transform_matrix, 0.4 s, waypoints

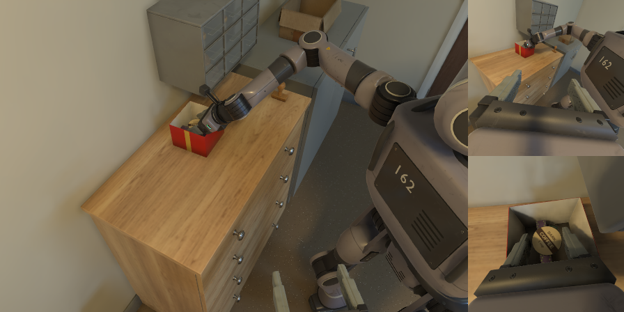R 492 -559 72, 52 -52 -68, -66 -75 7, 64. L 427 99 323, -19 -94 -28, -98 19 4, 94. Camera 603 270 864, -18 -63 -75, -96 28 0
right matrix: 0.547 -0.656 0.520 0.492 -0.405 -0.751 -0.522 -0.559 0.733 0.075 -0.677 0.072; gripper: 0.064
left matrix: -0.011 -0.981 -0.192 0.427 -0.287 0.187 -0.939 0.099 0.958 0.045 -0.284 0.323; gripper: 0.094

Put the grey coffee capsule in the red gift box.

right matrix: 0.547 -0.657 0.519 0.469 -0.405 -0.750 -0.522 -0.537 0.732 0.075 -0.677 0.125; gripper: 0.080
